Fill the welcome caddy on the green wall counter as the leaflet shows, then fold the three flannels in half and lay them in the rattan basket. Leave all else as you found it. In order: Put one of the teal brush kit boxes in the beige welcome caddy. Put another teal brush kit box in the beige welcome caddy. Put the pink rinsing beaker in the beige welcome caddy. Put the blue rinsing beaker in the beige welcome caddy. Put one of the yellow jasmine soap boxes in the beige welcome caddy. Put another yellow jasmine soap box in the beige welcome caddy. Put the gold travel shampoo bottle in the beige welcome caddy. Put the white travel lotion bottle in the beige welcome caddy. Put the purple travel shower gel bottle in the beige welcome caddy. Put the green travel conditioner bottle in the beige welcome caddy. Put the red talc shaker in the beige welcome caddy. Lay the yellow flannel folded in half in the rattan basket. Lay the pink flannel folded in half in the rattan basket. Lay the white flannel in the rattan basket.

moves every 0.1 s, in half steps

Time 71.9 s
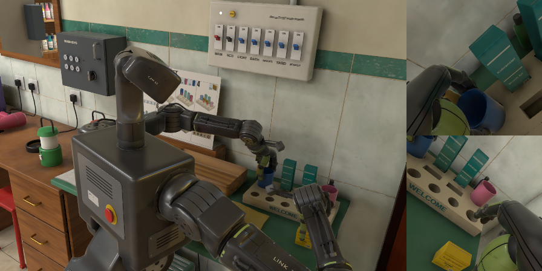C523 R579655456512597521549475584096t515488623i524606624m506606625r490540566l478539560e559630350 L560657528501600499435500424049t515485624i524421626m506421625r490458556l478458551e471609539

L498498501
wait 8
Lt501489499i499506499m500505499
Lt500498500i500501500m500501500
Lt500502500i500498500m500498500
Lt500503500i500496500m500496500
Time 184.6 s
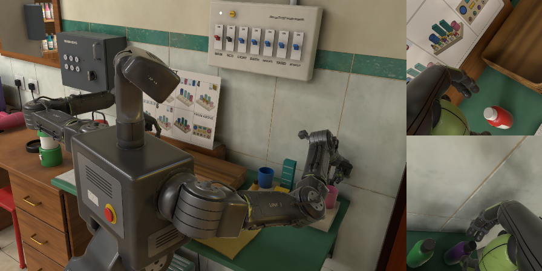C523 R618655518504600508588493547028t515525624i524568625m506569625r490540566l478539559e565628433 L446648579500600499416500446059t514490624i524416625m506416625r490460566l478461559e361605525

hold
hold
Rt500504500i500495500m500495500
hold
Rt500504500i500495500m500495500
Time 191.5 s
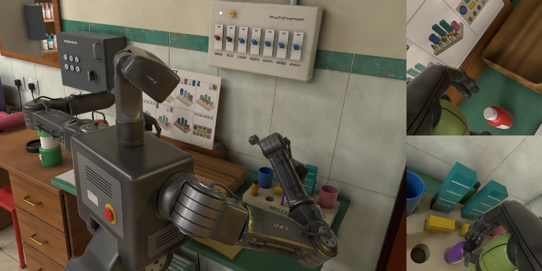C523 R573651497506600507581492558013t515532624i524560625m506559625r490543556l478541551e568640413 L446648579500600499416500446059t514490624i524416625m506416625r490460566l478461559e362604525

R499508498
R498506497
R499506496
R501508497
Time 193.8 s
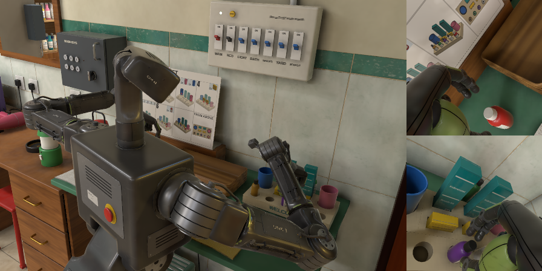C523 R573653497505600506581492558031t515524624i524569626m506569625r490541561l478540556e567642412 L446648579500600499416500446059t514490624i524416625m506416625r490460566l478461559e362604525

R499464496l500500503
R499448496r500500502l501500502
R502438499r500500502
R511436505501504502500r500500502l501500501
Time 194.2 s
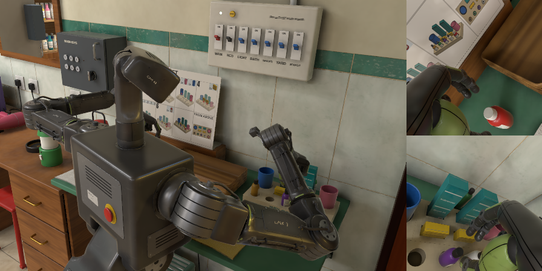C523 R573642497505600507582492557031t515524624i524569626m506569625r490541564l479540558e569637416 L445648579500600499416500446059t514490624i524416625m506416625r490460566l478461559e362604525

R519440514501510502500r500500502
R526444521499516503500l500499501
R531448525499518503500r500499501
R536454529499518503500r500499501
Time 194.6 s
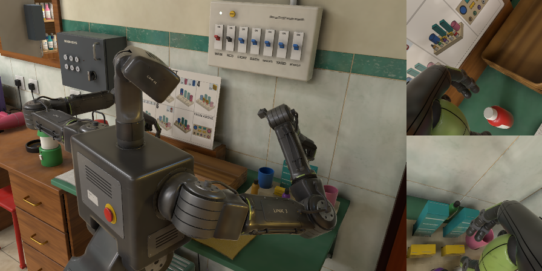C523 R579630502504600506588494547031t515524624i524569626m506569625r490540565l478539560e569629425 L446648579500600499416500446059t514490624i524416625m506416625r490460566l478461559e362604525

R539464534501516502500
R544480538501514502500
R548492540500512500500
R552496542500512500500
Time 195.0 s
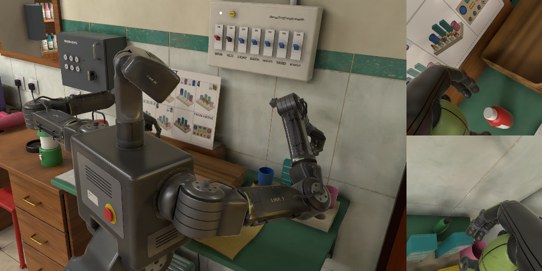C523 R589627511503600505592496538030t515524624i524569626m506569625r490540566l478539560e567621433 L446648579500600500416500446059t514490624i524416625m506416625r490460566l478461559e362604525

R550496543500510500500
R550498543500510500500
R548500543500512500500
R544506538500510500500
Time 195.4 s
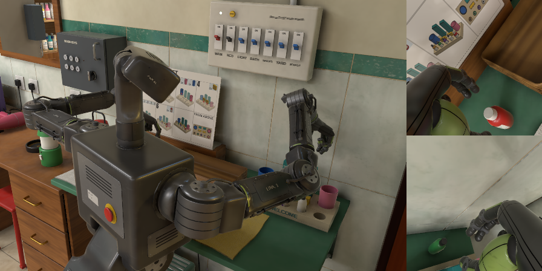C523 R600627522501600503595498530030t515524624i524569626m506569625r490540566l478539560e562613443 L446648579500600500416500446059t514490624i524416625m506416625r490460566l478461559e361604525

R538516532500508500500
R523536521
R512554511
R506566506e501530494
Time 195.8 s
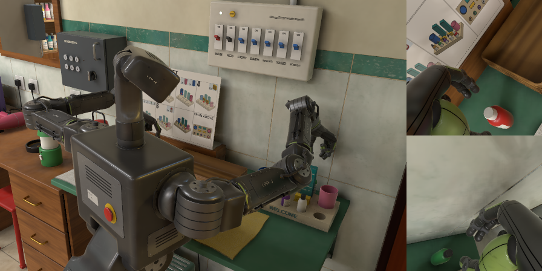C523 R604636526501600503596498528030t515524624i524569626m506569625r490540566l478539560e558612448 L445648579500600499416500446059t514490624i524416625m506416625r490460566l478461559e361604525

R504564502
R502552499
R499536498
R501518497
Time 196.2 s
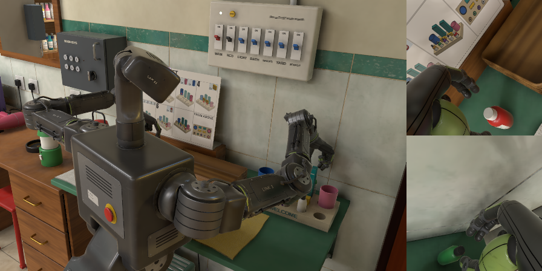C523 R604647527502600503596498528030t515524624i524569626m506569625r490540566l478539560e558618446 L446648579500600499416500446059t514490624i524416625m506416625r490460566l478461559e361604525

hold
hold
hold
R498502497t500503500i499498500m500499500
R498510497500502500500t500507499i499496499m500497499r500501498l501500498
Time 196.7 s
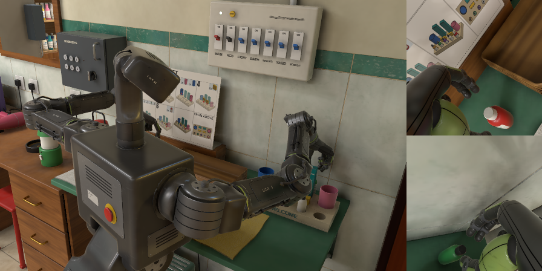C523 R604648527502600503596497528028t515526624i524568626m506569625r490540566l478539560e559619446 L445648579500600499416500446059t514490624i524416625m506416625r490460566l478461559e361604525

R501518497t500501500i500499500m500499500r500501500l501500500
R499522498t500498500i500501500r500500501
R499524498l500500501
R501522497i500501500
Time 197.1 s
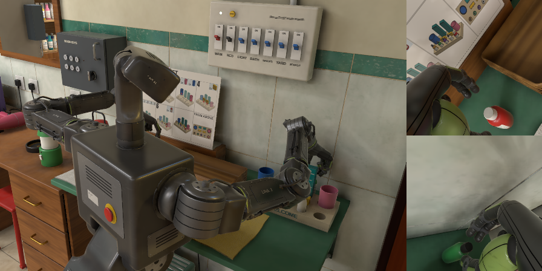C523 R604653527502600503596498527028t515525624i523568625m506568625r490540566l479539560e558622446 L445648579500600499416500446059t514490624i524416625m506416625r490460566l478461559e361604525

R501518497
R499512496
R499506496
hold
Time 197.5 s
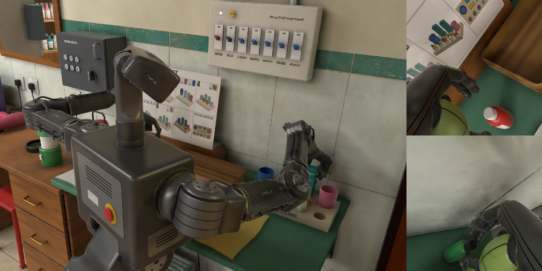C523 R604656527502600503596498527028t515525624i523568625m506568625r490540566l479539560e558623445 L446648579500600499416500446059t514490624i524416625m506416625r490460566l478461559e361604525

hold
Rt500504500i500495500m500496500
hold
Rt500504500i500495500m500495500
Rt500503500i500495500m500495500
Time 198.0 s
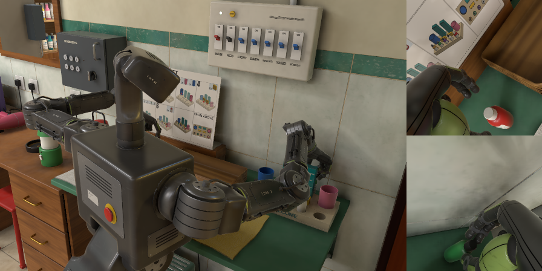C523 R604656527502600503596498527020t515529624i524563625m506564625r490540566l479539560e558623445 L445648579500600499416500446059t514490624i524416625m506416625r490460566l478461559e361604525

Rt500503500i500495500m500495500
Rt500503500i500494500m500495500
Rt500499500i500499500m500495500
Rt500501500i500498499m500499500
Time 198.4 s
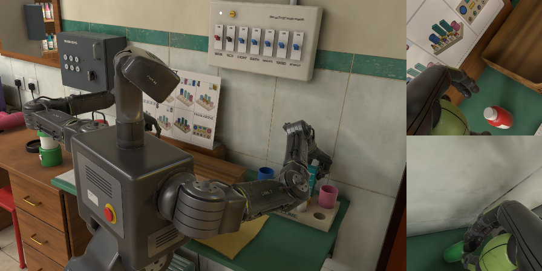C523 R604655527502600503596497527015t515529625i524559626m506559626r490540566l479539560e558623445 L445648579500600499416500446059t514490624i524416625m506416625r490460566l478461559e361604525

Rt500507499i499496499m500499499r500500499l500500499
Rt501512497i499494498m500497498r500500497l501500497
hold
Rt501511497i499493498m500494498r500500497l501501497
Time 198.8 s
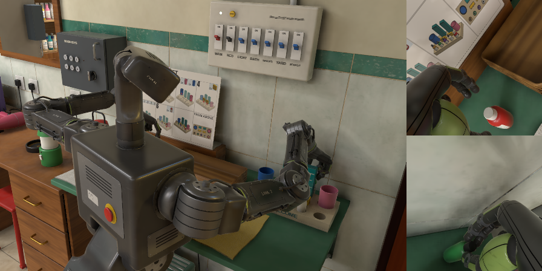C523 R604655527502600503596497527013t515531624i524559626m506559625r490540564l479539557e558623445 L445648579500600499416500446059t514490624i524416625m506416625r490460566l478461559e361604525

Rr500500497l501500497
Rr500500497
Rr500500497l500500498
hold
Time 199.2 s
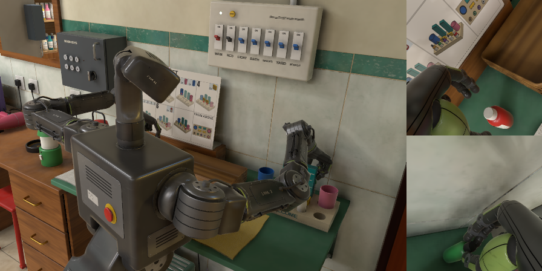C523 R604655527502600503596497527013t515531624i524558626m506559626r490540560l479539554e558623445 L445648579500600499416500446059t514490624i524416625m506416625r490460566l478461559e361604525

Rt502511497r500501497l500500498
R499496498
R499482498l500501498
R498464497
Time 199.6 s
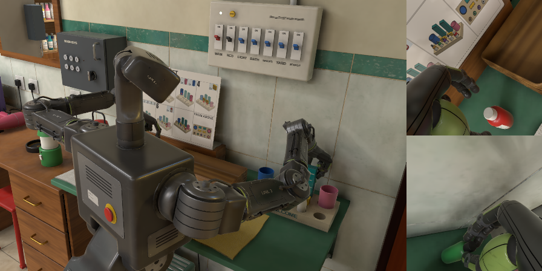C523 R604653527502600503596497527013t515531624i524558626m506558626r490541557l479540552e558623446 L446648579500600499416500446059t514490624i524416625m506416625r490460566l478461559e361604525

R497446495r499501499
R497434495
R493430497r500501499l500501499
R487434502500498500500
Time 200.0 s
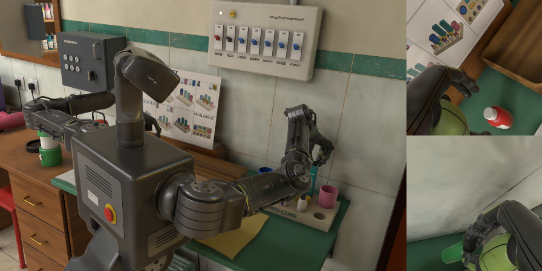C523 R603640527502600503596497527013t515531624i524558626m506558626r490542557l478541551e558616447 L445648579500600499416500446059t514490624i524416625m506416625r490460566l478461559e361604525

R474440505499492498500
R465446509499488498500t502511497r500501499l500501500
R457456514500486500500
R452470518500486500500
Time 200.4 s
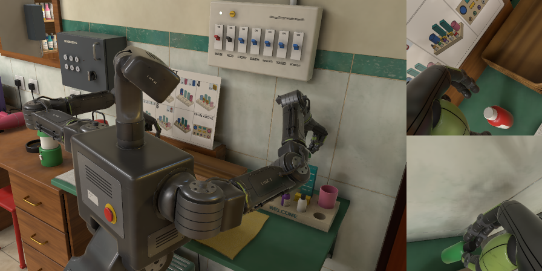C523 R595630530502600503593497536013t515531624i524558626m506558626r490543556l478542551e557612449 L445648579500600499416500446059t514490624i524416625m506416625r490460566l478461559e361604525

R446484524502482499500
R442494529502480499500
R441498530500480500500e486500514
R439498528500480500500e485498517
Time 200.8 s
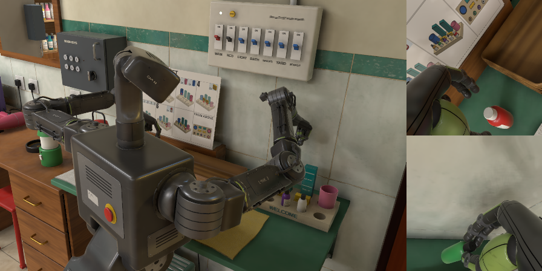C523 R582629537503600504587496549013t515531624i524559626m506558626r490543556l478542551e555612452 L445648579500600499416499446059t514490624i524416625m506416625r490460566l478461559e361605525

R443498526502480499500e486504514
R443500519502480499500e489508512
R449500495500484500500e502514496
R459496470498486501500e514522481
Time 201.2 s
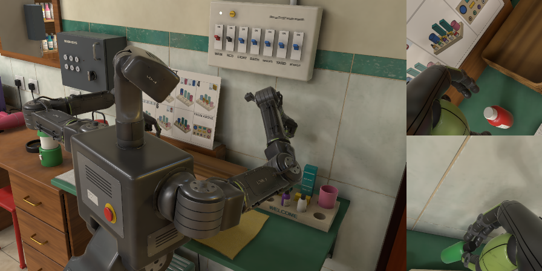C523 R570629539503600504580495560013t515531624i524559626m506558625r490543556l478542551e553614453 L445648579500600499416499446059t514490624i524416625m506416625r490460566l478461559e361604525

R464496449498486501500e525526469
R466498441498486501500t503513496i498492497m499494497e536512457
R466498438499486503500t503515496m499493497e542498451
R468498437498488504500i498491497e543486445
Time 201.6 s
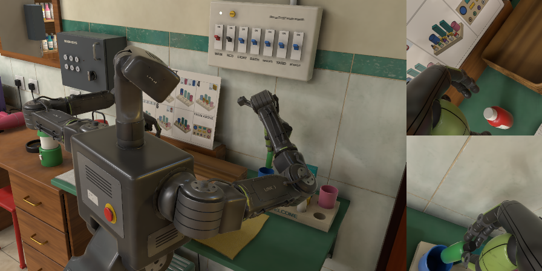C523 R563629527502600504573496568012t516532624i524559626m506557625r490543556l478542551e561617443 L446648579500600499416500446059t514490624i524416625m506416625r490460566l478461559e361604525

R476502434497490502500m500494497e538486449
R485500433498494501500e530498451
R492502431
R499504433
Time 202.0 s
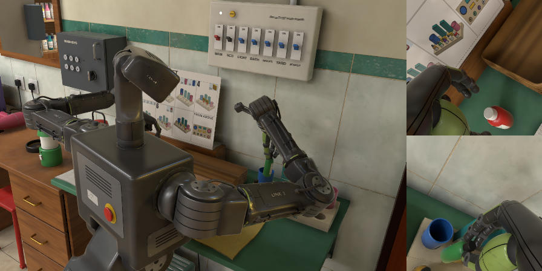C523 R560629513502600503570496571012t516532624i524559626m506557625r490543556l478542551e568617432 L445648579500600499416500446059t514490624i524416625m506416625r490460566l478461559e361604525

R503516443
R503530457498500501500
R504548473t501512496i498492497m500495497
R503558486t501510497m500496498
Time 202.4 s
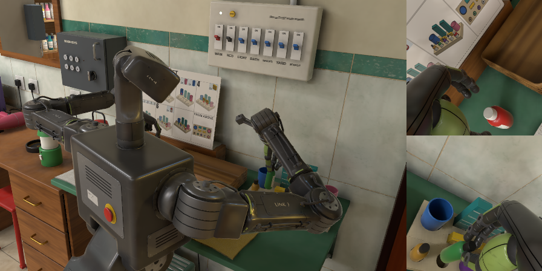C523 R561638505501600503570497571012t516532624i524559626m506557625r490543556l478542551e571623423 L445648579500600499416500446059t514490624i524416625m506416625r490460566l478461559e362604525

R503550491
R503536493i498493498
R502518496t501511497
hold
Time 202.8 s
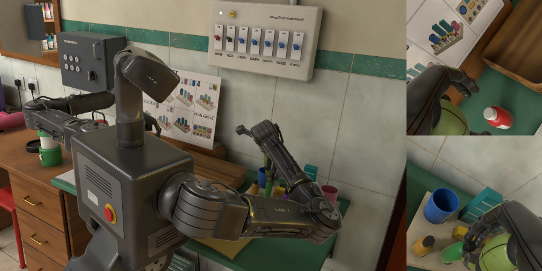C523 R561645505501600502570498571012t516531624i524559626m506557625r490543556l478542551e571628420 L446648579500600499416500446059t514490624i524416625m506416625r490460566l478461559e362604525

hold
hold
R498500497500500493500
R496502498497500485500
R496502498
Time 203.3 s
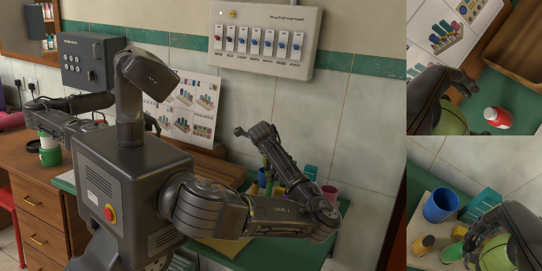C523 R561645505507600502570494571012t516531624i524559626m506557625r490543556l478542551e570628421 L446648579500600499416500446059t514490624i524416625m506416625r490460566l478461559e362604525

R499502498
R501502497
hold
hold
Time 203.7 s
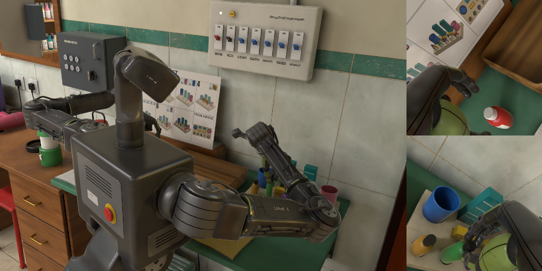C523 R561646505508600501570494571012t516531624i524559626m506557625r490543556l478542551e570628421 L446648579500600499416500446059t514490624i524416625m506416625r490460566l478461559e362604525

Rt500510497m500497498
hold
R502498496
hold
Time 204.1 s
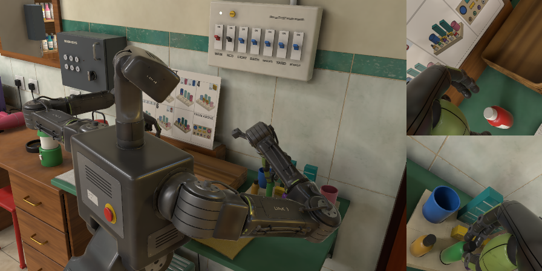C523 R561646505508600501570494571012t515531624i524559626m506558625r490543556l478542551e570628421 L445648579500600499416500446059t514490624i524416625m506416625r490460566l478461559e362604525

R501498494
R501500494
R501502497
R501504497
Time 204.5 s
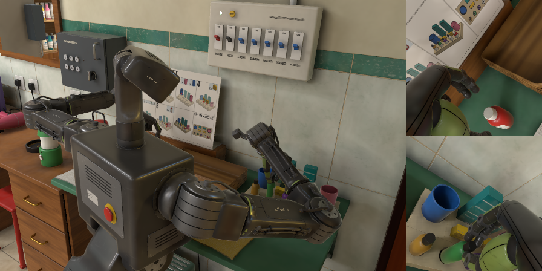C523 R561647504508600501570494571012t515531624i524559626m506558625r490543556l478542551e570628421 L446648579500600499416500446059t514490624i524416625m506416625r490460566l478461559e362604525

R501506497
R501508497
R499508498
R499506498
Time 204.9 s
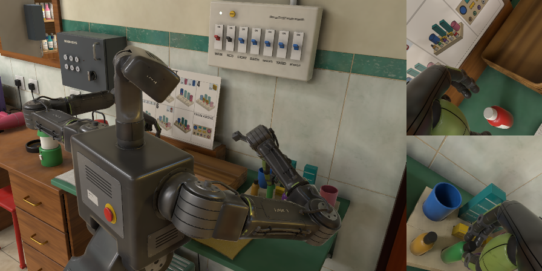C523 R561649504508600501570494571012t515531624i524559626m506558625r490543556l478542551e570630420 L446648579500600499416500446059t514490624i524416625m506416625r490460566l478461559e362604525

R499506498
R501508497
R499508496
R499506496
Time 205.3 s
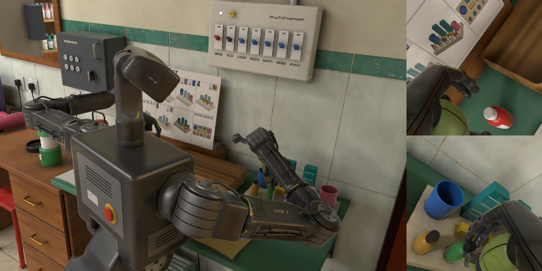C523 R561651504508600501570494571012t515531624i524559626m506558625r490543556l478542551e570631420 L445648579500600499416500446059t514490624i524416625m506416625r490460566l478461559e362604525

R501506497
R501506497
R501506497
R499506498
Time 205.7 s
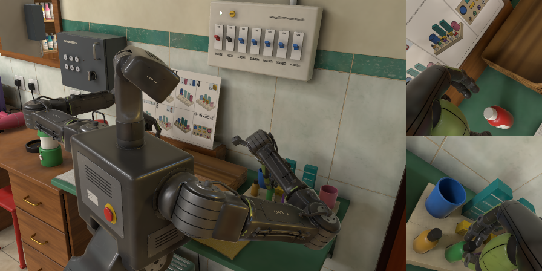C523 R561653504508600501570494571012t515531624i524559626m506558625r490543556l478542551e570632419 L445648579500600499416500446059t514490624i524416625m506416625r490460566l478461559e362604525

R499508498
R501506497
R499506496t501511497i499492497m500497499
R499498498t502514496i499491497m500496499
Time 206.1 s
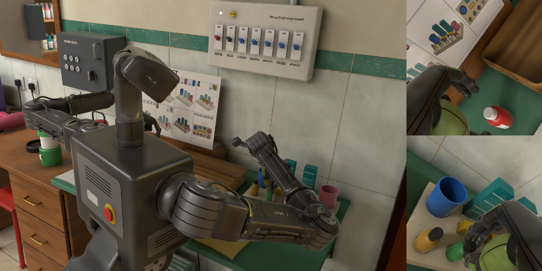C523 R561653504508600502570493571012t515531624i524558626m506558624r490543556l478542551e570632419 L445648579500600500416500446059t514490624i524416625m506416625r490460566l478461559e362604525

hold
hold
hold
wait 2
Rt501507498i499495498m500497499
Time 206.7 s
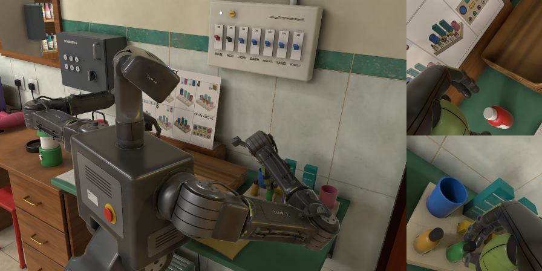C523 R561653505508600501570494571012t514532624i525558626m506558625r490543556l478542551e570632419 L446648579500600499416500446059t514490624i524416625m506416625r490460566l478461559e362604525

Rt500501500i500499500m500499500
Rt500498500i500502500m500502500
Rt500496500i500504500m500505500
Rt500493500i501511500m500510500r500499502l500499501
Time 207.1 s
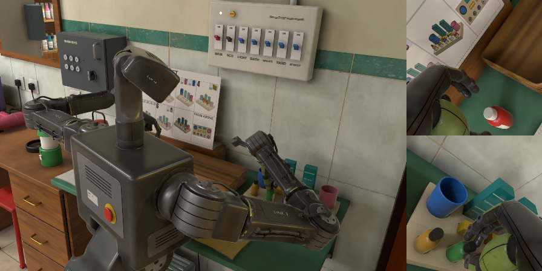C523 R561653505508600501570494571016t514529624i525560626m506560625r490543556l478542551e570632419 L445648579500600499416500446059t514490624i524416625m506416625r490460566l478461559e362604525

Rt501493500i499509499r500499504l500498504
Rt501498500i499505499l501498506
Rt501501500r500499506l500499504
R499488496r500500504l500500502
